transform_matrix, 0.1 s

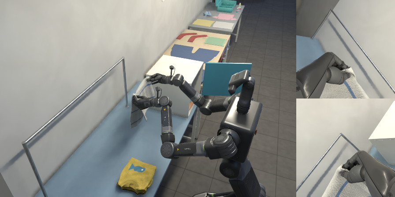R 694 -201 466, 71 69 -16, 68 -73 -11, 0, tips 15 39 124, 22 51 126, 5 49 125, -12 47 122, -27 49 109. L 660 33 465, 88 -44 -16, -43 -90 11, 0, tips 16 -39 125, 22 -53 126, 3 -51 126, -13 -47 122, -28 -49 109. Base. Camera -109 1195 1439, 41 -71 -58, -87 -49 -2
right matrix: 0.189 0.679 0.709 0.694 0.028 -0.725 0.688 -0.201 0.982 -0.110 -0.156 0.466; gripper: 0.000; thumb: 0.015 0.039 0.124; index: 0.022 0.051 0.126; middle: 0.005 0.049 0.125; ring: -0.012 0.047 0.122; little: -0.027 0.049 0.109
left matrix: 0.195 -0.432 0.881 0.660 0.027 -0.895 -0.445 0.033 0.980 0.111 -0.163 0.465; gripper: 0.000; thumb: 0.016 -0.039 0.125; index: 0.022 -0.053 0.126; middle: 0.003 -0.051 0.126; ring: -0.013 -0.047 0.122; little: -0.028 -0.049 0.109
base: 0.000 0.000 0.000

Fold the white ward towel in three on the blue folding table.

right matrix: 0.188 0.680 0.709 0.695 0.028 -0.725 0.688 -0.201 0.982 -0.110 -0.155 0.465; thumb: 0.021 0.084 0.097; index: 0.017 0.023 0.111; middle: 0.005 0.036 0.117
left matrix: 0.195 -0.432 0.881 0.661 0.028 -0.895 -0.445 0.033 0.980 0.112 -0.162 0.465; thumb: 0.022 -0.085 0.096; index: 0.017 -0.023 0.110; middle: 0.006 -0.036 0.117
